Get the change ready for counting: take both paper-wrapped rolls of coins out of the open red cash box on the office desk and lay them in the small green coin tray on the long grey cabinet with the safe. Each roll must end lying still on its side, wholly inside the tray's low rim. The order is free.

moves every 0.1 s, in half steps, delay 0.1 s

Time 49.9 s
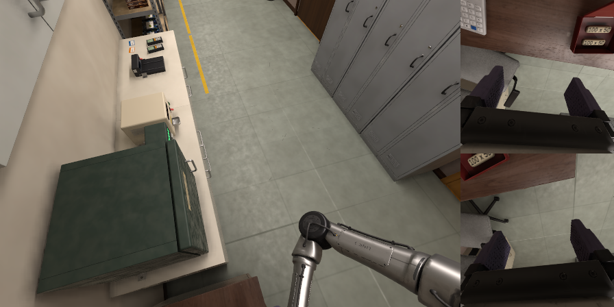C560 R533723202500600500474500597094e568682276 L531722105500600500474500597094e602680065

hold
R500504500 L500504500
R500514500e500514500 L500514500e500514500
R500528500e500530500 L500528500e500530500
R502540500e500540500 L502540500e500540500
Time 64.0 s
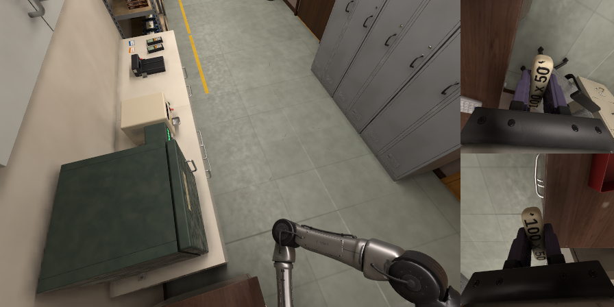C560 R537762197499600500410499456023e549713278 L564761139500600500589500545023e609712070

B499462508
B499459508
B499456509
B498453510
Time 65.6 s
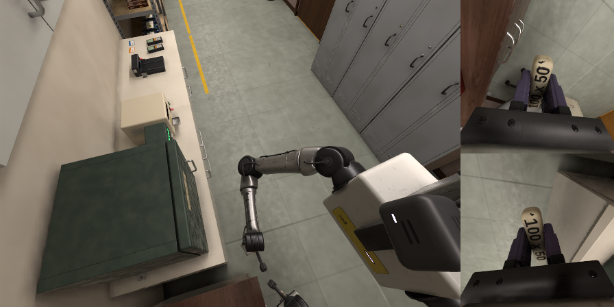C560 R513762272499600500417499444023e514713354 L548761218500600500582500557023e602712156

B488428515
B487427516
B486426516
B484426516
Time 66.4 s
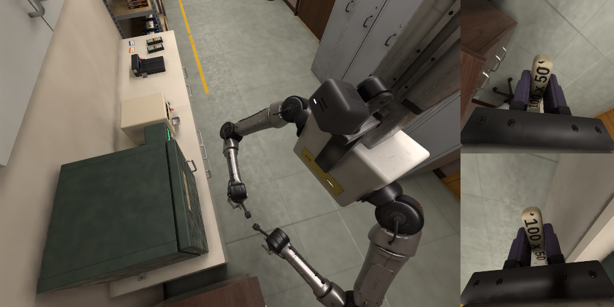C560 R498762325499600499423499437023e490713407 L537761274500600500577500564023e596712218

B480425516
B479425517
B478427516
B477427516
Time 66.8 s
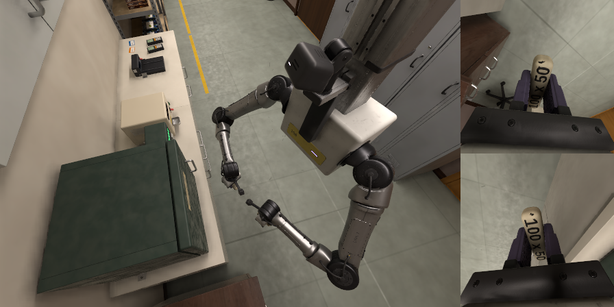C560 R489762353499600499426499433023e478713434 L532761304500600500574500568023e594712250

B477428516
B476429516
B476431515
B476432515
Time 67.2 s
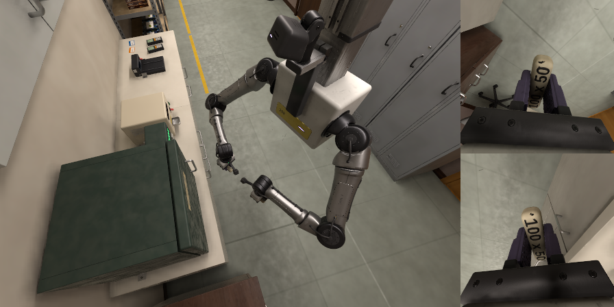C560 R483762376499600499429499430023e467713460 L527761329500600500571500571023e591712282

B475433515
B474434515
B474436515
B475439514
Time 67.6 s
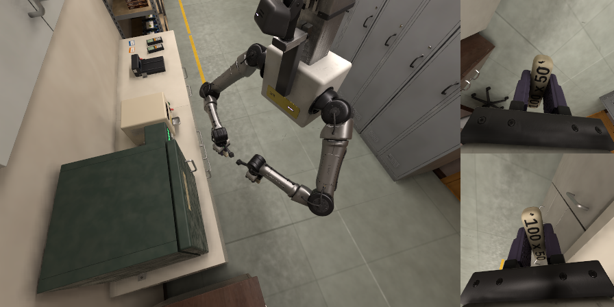C560 R475762405499600499432499426023e457713485 L522761360500600500567500574023e588712313

B475441513
B475443513
B475446513
B475448513
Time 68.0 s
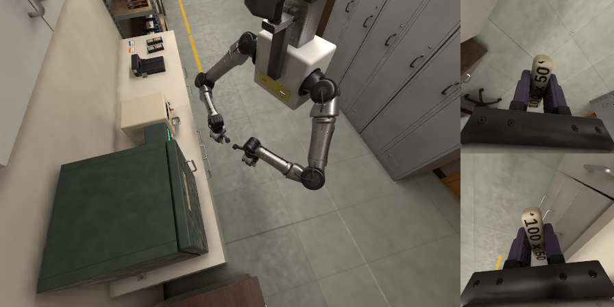C560 R469762428499600499435499424023e447713507 L518761385500600500564500577023e586712341

B476450512
B477452511
B478454511
B478457510
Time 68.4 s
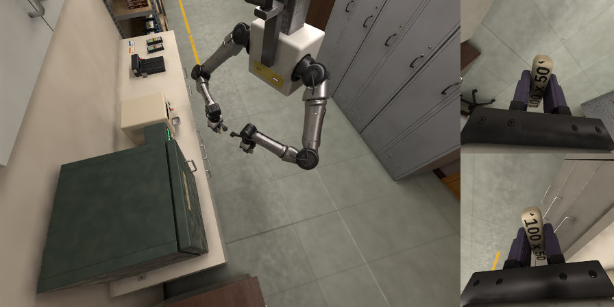C560 R464762448499600499438499421023e440713526 L514761407500600500561500579023e584712365

B479460510
B480463509
B481466508
B483468508
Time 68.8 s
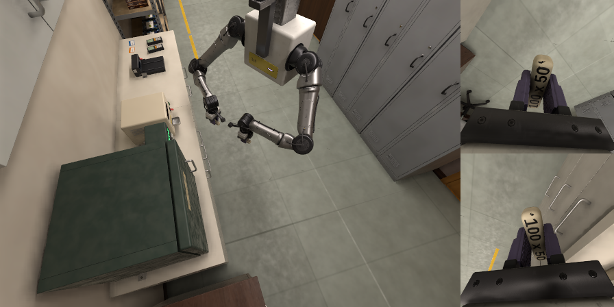C560 R460762464499600499441499419023e433713542 L512761425500600500559500581023e583712385

B484470507
B485473507
B486476506
B488479505
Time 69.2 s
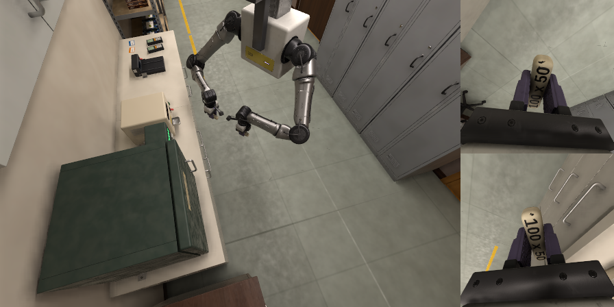C560 R457762477499600499442499418023e429713553 L509761438500600500557500582023e581712400

B490482504
B491485504
B493488503
B494491503
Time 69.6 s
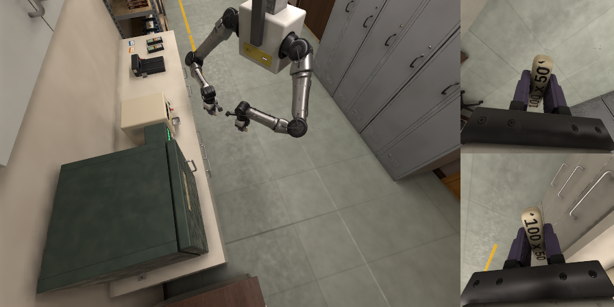C560 R455762484499600499444499417023e426713560 L508761447500600500556500583023e581712409

B496494502
B498496501
hold
hold
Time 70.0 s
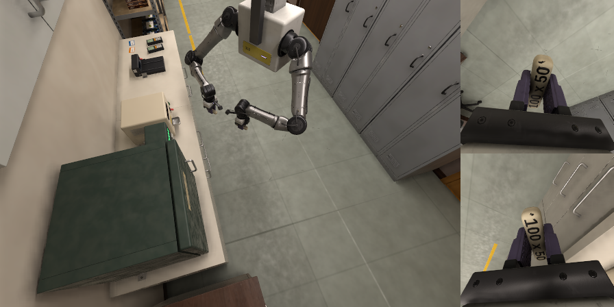C560 R455762487500600499444499417023e425713563 L508761450500600500555500583023e580712413

hold
R484492517500508500500
R466486535500516500500
R444480555500524500500
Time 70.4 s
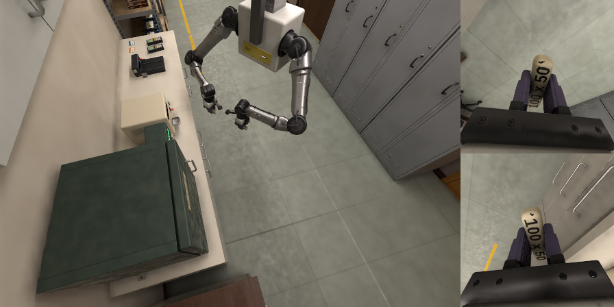C560 R454762488499600499442499418023e424713565 L508761450500600500555500583023e580712413

R429476565500530500500
R419474568502534500500
R415472566502534498500
R411472562500534500500
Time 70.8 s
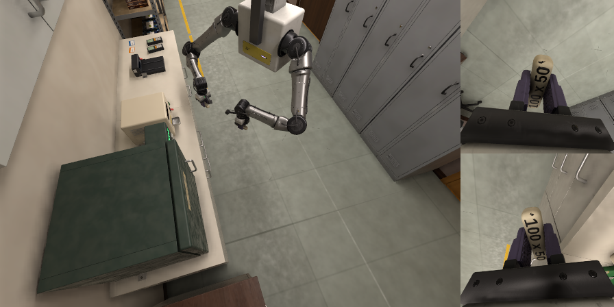C560 R440757501499600499427499432023e420706580 L508761450500600500555500583023e580712413

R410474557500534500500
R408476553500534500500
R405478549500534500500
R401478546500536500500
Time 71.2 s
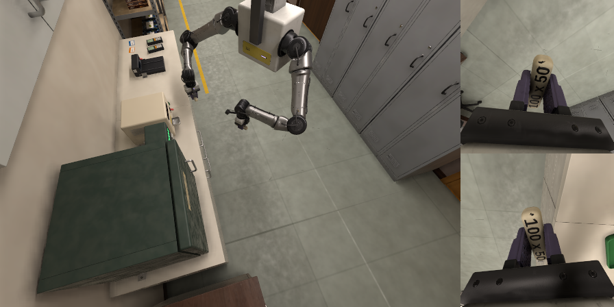C560 R420752513500600500412500453023e417695595 L508761450500600500555500583023e580712413

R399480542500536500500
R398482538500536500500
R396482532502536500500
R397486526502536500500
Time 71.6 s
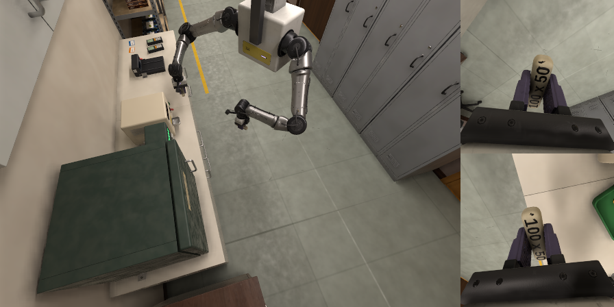C560 R399748523500600500402500478023e416687601 L508761450500600500555500583023e580712413

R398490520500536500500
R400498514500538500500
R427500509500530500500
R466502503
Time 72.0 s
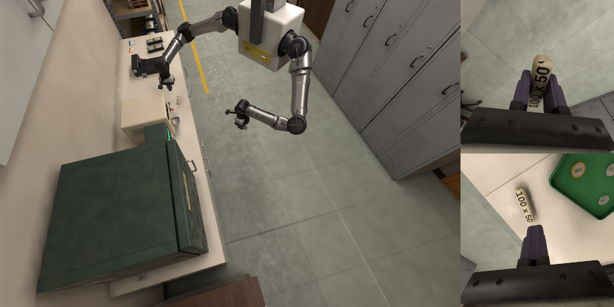C560 R379745527501600500400501502000e414686598 L508761450500600500555500583023e580712413

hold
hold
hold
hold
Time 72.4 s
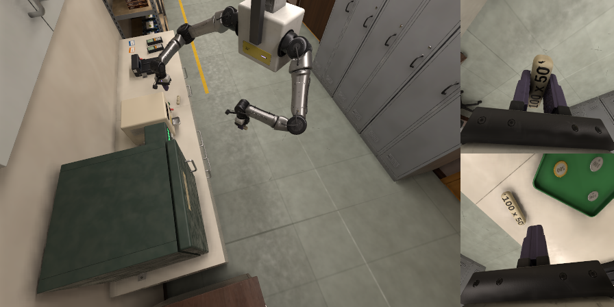C560 R372746528501600500401501512000e414687597 L508761450500600500555500583023e580712413

R514510497500494500540
R531522493500488500540
R549536491500482500540
R556540487500478500540
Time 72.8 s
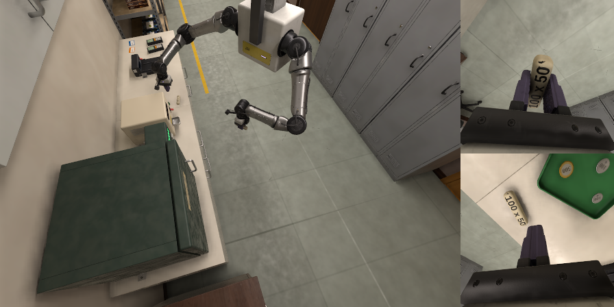C560 R375748527501600500400501508000e414687597 L508761450500600500555500583023e580712413

R549536489500482502540
R535524493500486502540
R516512498500492500540
R504504498500498498539
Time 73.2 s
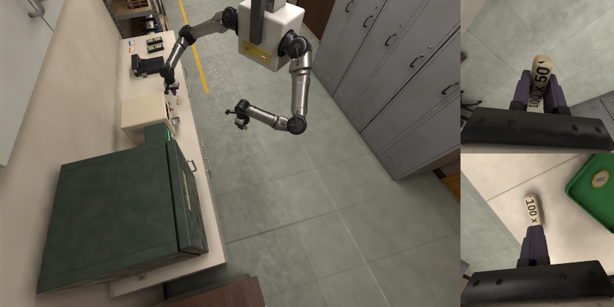C560 R385755525500600500400500494003e416690599 L508761450500600500555500583023e580712413

hold
hold
hold
hold
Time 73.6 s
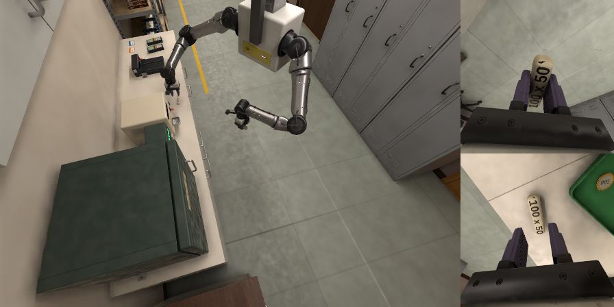C560 R386756525500600500400500493039e416690598 L508761450500600500555500583023e580712413

hold
R502514504500500502500
R501532508
R501550506
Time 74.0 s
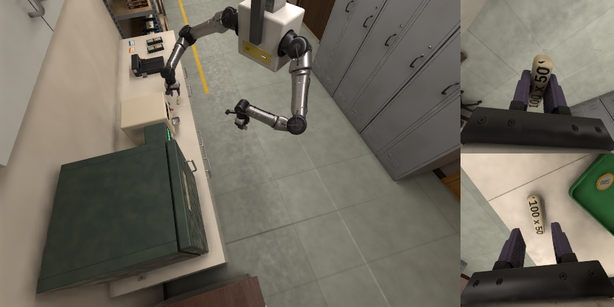C560 R386757525500600500400500493042e416691599 L508761450500600500555500583023e580712413

R500558500
R500552498
R500540500
R500530500
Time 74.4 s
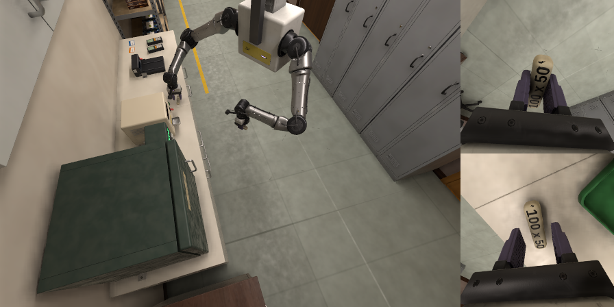C560 R386768526500600500400500493042e418696596 L508761450500600500555500583023e580712413

R500524500
R500514500
hold
R500500500
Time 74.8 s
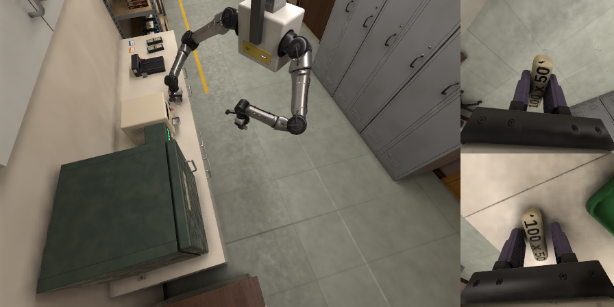C560 R386773526500600500400500493042e419698595 L508761450500600500555500583023e580712413

R500500500500500500460
R500500500500500500460
R500500500500500500460
R500500500500500500464
hold
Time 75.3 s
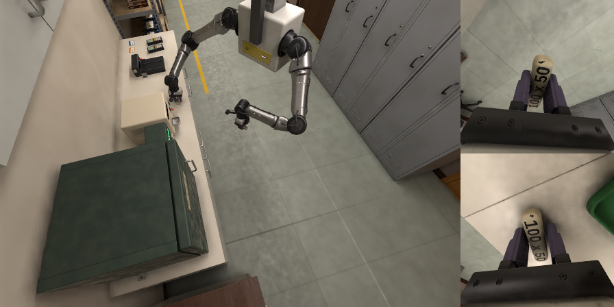C560 R386773526500600500400500493027e419698595 L508761450500600500555500583023e580712413

hold
hold
hold
R500478500
R500454500
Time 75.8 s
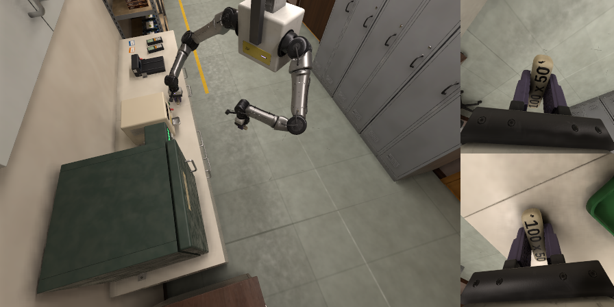C560 R386773526500600500400500493023e419698595 L508761450500600500555500583023e580712413

R498426498
R494410497500502498500
R484414496500514498500
R470436495500528500500
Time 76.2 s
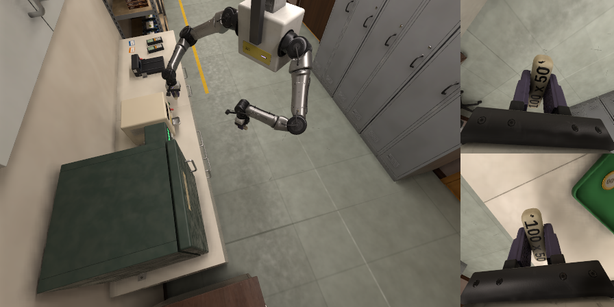C560 R386759526500600500400500494023e417692598 L508761450500600500555500583023e580712413

R447458491500534500500
R427476487500536498500
R409486483500536500500
R403494482500534500500
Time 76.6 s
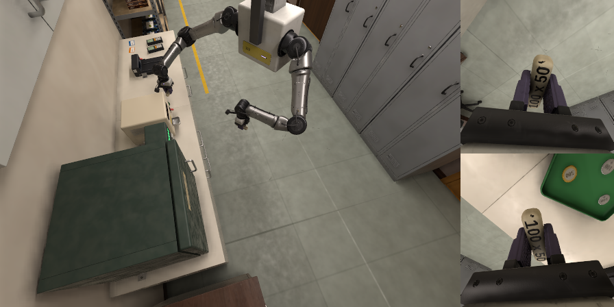C560 R373749524501600500402501520023e414690594 L508761450500600500555500583023e580712413

R403498482500534500500
R409498483500532502500
R431496487500524502500
R455494491500516502500
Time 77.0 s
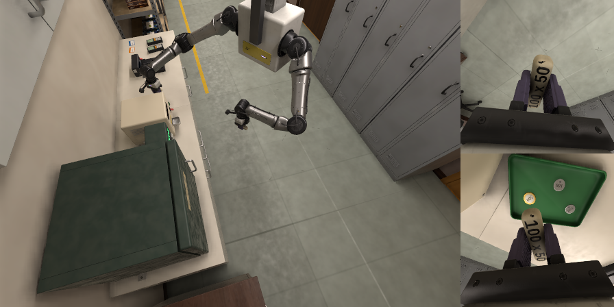C560 R354749520502600500410502543023e411692579 L508761450500600500555500583023e580712413

R478496496500508502500
R492498499
hold
hold
R497520494
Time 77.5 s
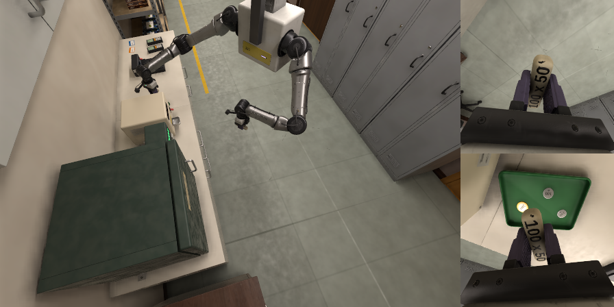C560 R350749519501600499412501548023e410691573 L508761450500600500555500583023e580712413

R493546489
R497572490
R499584494
R498574498
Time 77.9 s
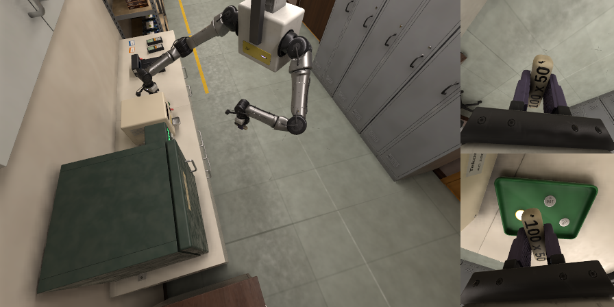C560 R349758518501600499412501548023e411694567 L508761450500600500555500583023e580712413

R498552498
R498534500
R500524500
R500514500
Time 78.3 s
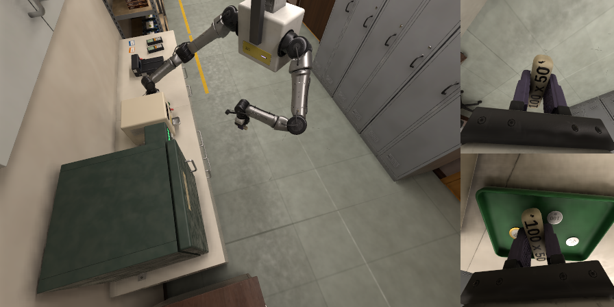C560 R349770517501600499412501548023e414698559 L508761450500600500555500583023e580712413

hold
hold
R500500500
R500502500500500500510
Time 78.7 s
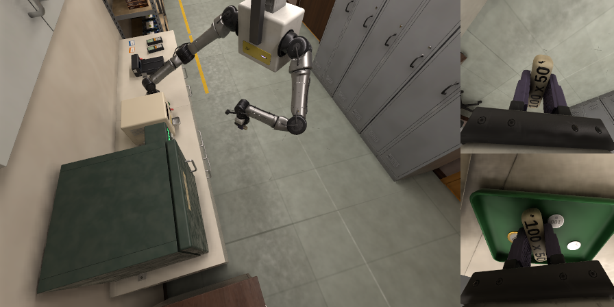C560 R349772517501600500412501548023e414698557 L508761450500600500555500583023e580712413

R500502500500500500509
hold
hold
hold
hold
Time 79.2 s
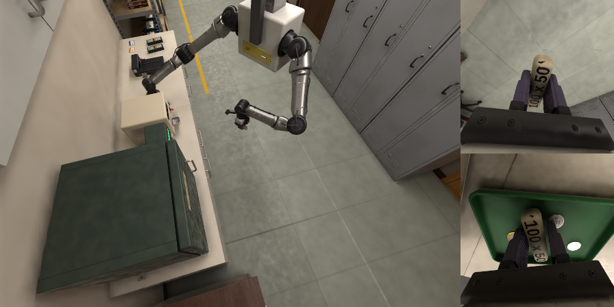C560 R349772517501600500412501548032e414698557 L508761450500600500555500583023e580712413

R500496500
R500478500
R500456500
R506432505e486478557
R517416510500500500540e485472575
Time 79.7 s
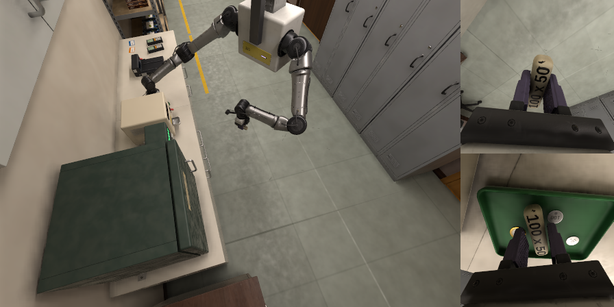C560 R349768517501600500412501548032e413697561 L508761450500600500555500583023e580712413

R540420520500500498540
R562430526500498498540
R577440532500498498540
R581446534500500500540
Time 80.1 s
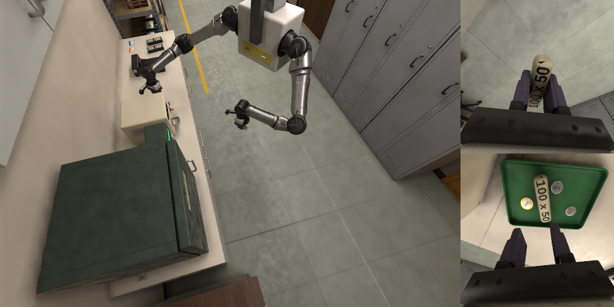C560 R357751521500600500412500547043e412692580 L507761450500600500555500583023e580712413

R579450534498500498540
R575454532498500498533
R558464524500500498500
R539474516
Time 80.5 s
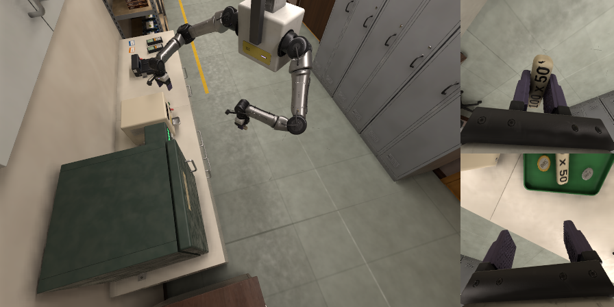C560 R373740528500600499412500547079e414686599 L508761450500600500555500583023e580711413

R518484506
hold
hold
hold
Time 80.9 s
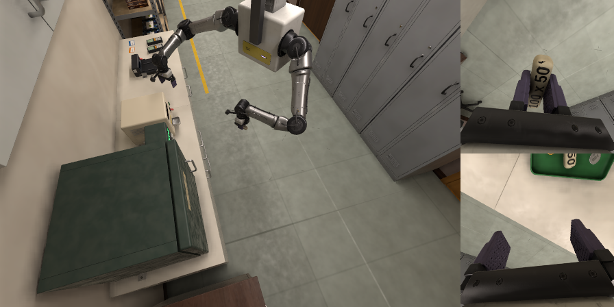C560 R379736530501600500412501547094e415683603 L508761450500600500555500583023e580711413

B500500498
R500500500 B500499494
B499499487
B499498480
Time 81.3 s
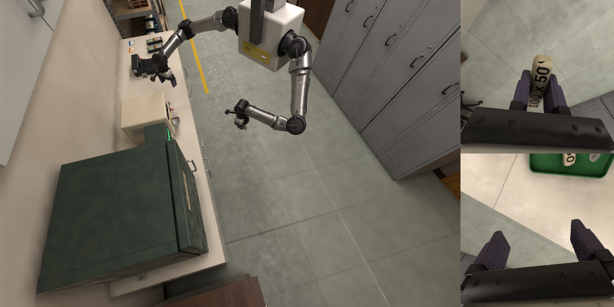C560 R378736532501600500412501548094e415683604 L507761450500600500556500583023e579711413

B499497472
B498497465
B498496459
B498495454
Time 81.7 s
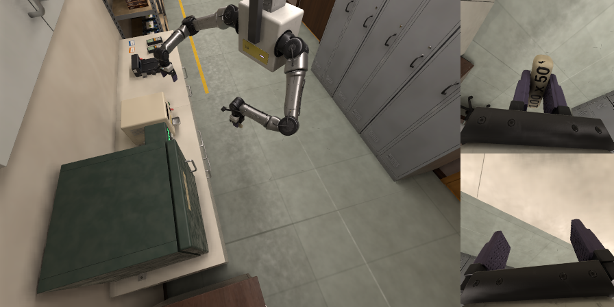C560 R379736549501600500417501556094e421683615 L499761455500600500563500577023e570711411

B497495447
B497494442
B498493437
R500500500 B498492432
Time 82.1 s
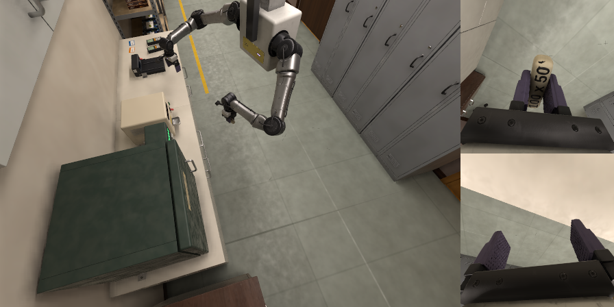C560 R383737578501600499427501568094e434683636 L486761466500600500575500566023e550712411

B498491428
B498490424
B498489422
B499489418
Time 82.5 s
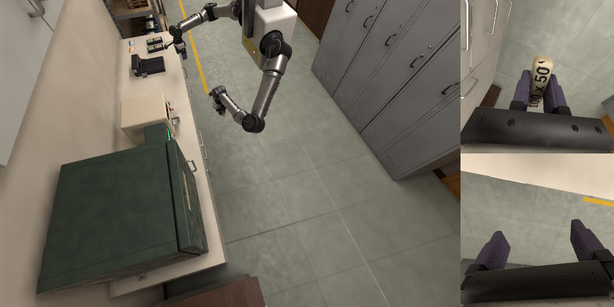C560 R392736611501600499441501581094e457683660 L473761482500600500586500551023e522712417

B500489417
B500488415
B501488415
B502488415
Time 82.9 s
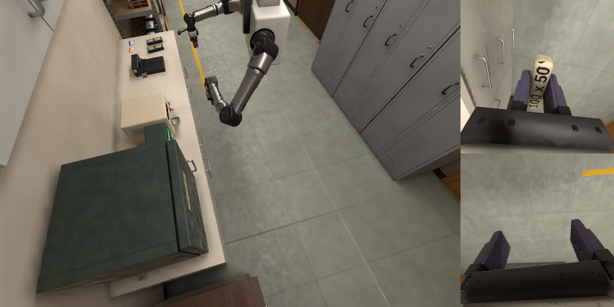C560 R417736655500600499466501594094e488683682 L458761509500600500597500525023e491712430

B503489415
B503489416
B503489418
B505490420
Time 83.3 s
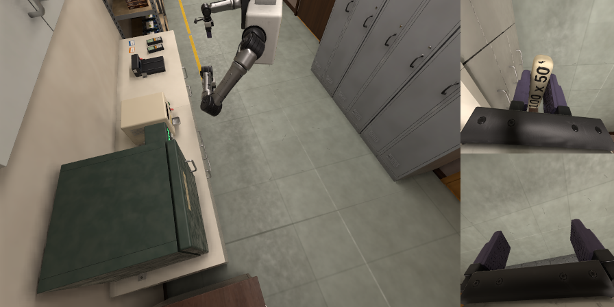C560 R447736688500600499491501600094e523683696 L450761536500600500600500500023e462712452

B505491423
B505492426
B505493430
B505493435
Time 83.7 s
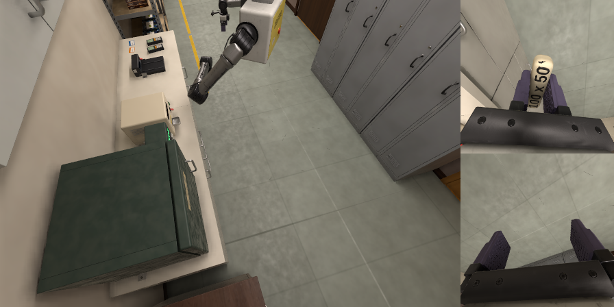C560 R475736707500600499511501599094e556683700 L448761558500600500598500479023e440711477

B505494439
B505495445
B504496450
B503497456
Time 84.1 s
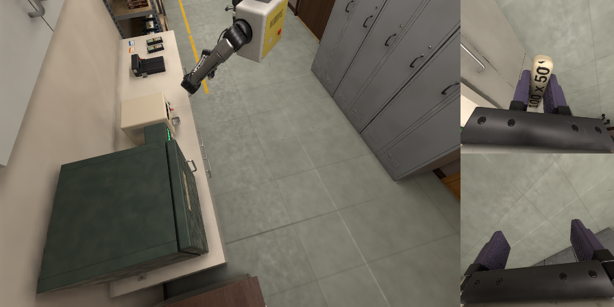C560 R507736721500600499531501595094e582683698 L450761580500600500592500460023e427712499

B503497462
B503498469
B502499476
B501499483
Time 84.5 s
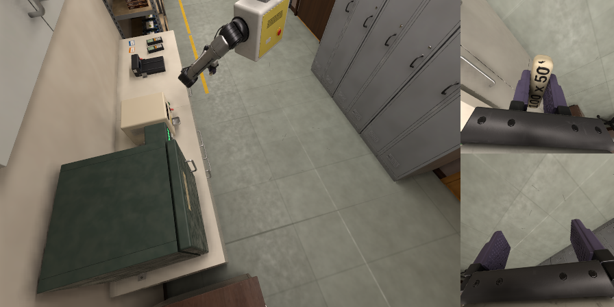C560 R524736725500600499541501591094e598683694 L452761591500600500587500450023e420712514

B501499490
hold
hold
hold
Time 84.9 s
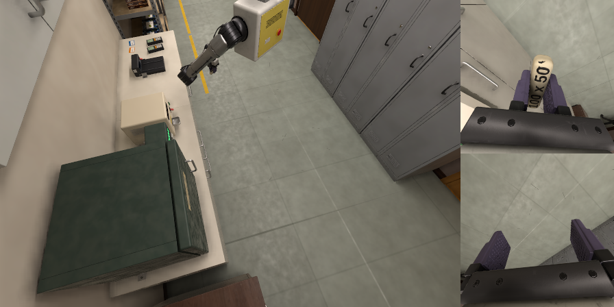C560 R528736725500600499543501590094e602683692 L453761593500600500586500448023e419712519

hold
hold
hold
hold
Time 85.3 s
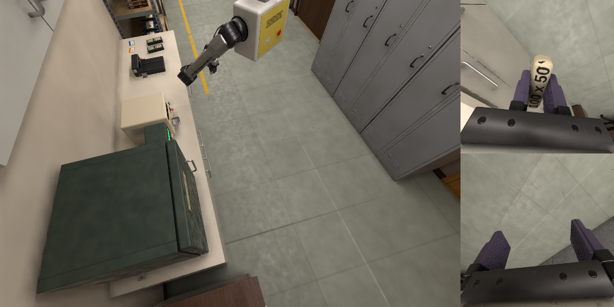C560 R528736725500600499543501590094e602683692 L453761593500600500586500448023e419711519

L481498488
L460498476500502500500
L434496461500504500500
L418494452500504500500
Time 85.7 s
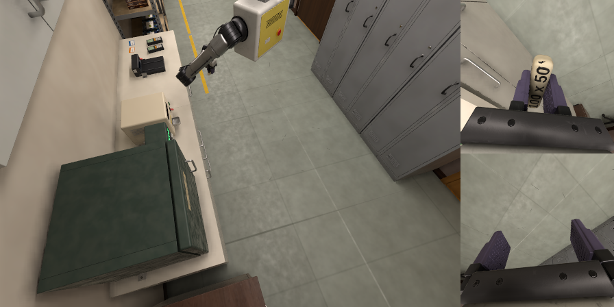C560 R528736725500600499543501590094e602683692 L447761590500600500585500447023e417709515

L411492447500504500500
L411492445498504500500
L409492445498504500500
L407490447500504500500
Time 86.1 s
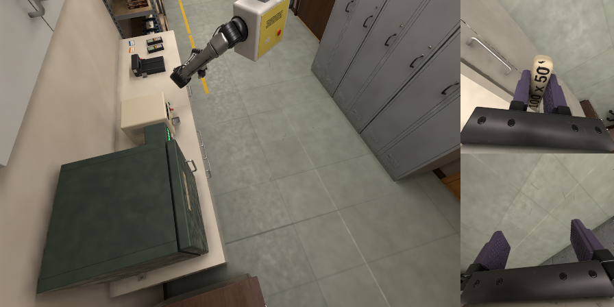C560 R528737725500600499543501590094e602683692 L428760578500600499583499445023e413700501

L407488447500504500500
L407486447
L409486447500504500500
L411486447500504500500
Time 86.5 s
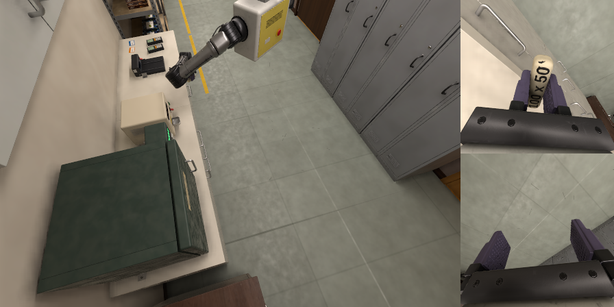C560 R528737725500600499543501590094e602683692 L409757567501600499582499443023e412690489

L409486447500504500500
L407486447500504500500
L407484447498504500500
L409484449498504500500
